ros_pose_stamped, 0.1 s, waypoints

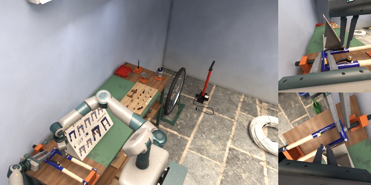R 630 -3 149, 0 0 -100, 82 -57 0, 16. L 733 43 142, 1 -91 -42, -100 0 0, 24. Base. Camera -189 647 1568, 31 -69 -66, -89 -46 6
right_pose: {position: {x: 0.6304, y: -0.0030, z: 0.1487}, orientation: {x: 0.887, y: 0.462, z: 0.000, w: 0.001}}
right_gripper: {position: 0.0157}
left_pose: {position: {x: 0.7334, y: 0.0431, z: 0.1420}, orientation: {x: 0.597, y: -0.596, z: 0.381, w: 0.378}}
left_gripper: {position: 0.0237}
base: {forward: 0.0000, left: 0.0000, turn_left: 0.000}

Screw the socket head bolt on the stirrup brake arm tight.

right_pose: {position: {x: 0.6306, y: 0.0113, z: 0.1488}, orientation: {x: 0.707, y: 0.707, z: 0.000, w: 0.001}}
right_gripper: {position: 0.0148}
left_pose: {position: {x: 0.7336, y: 0.0431, z: 0.1417}, orientation: {x: 0.599, y: -0.596, z: 0.381, w: 0.376}}
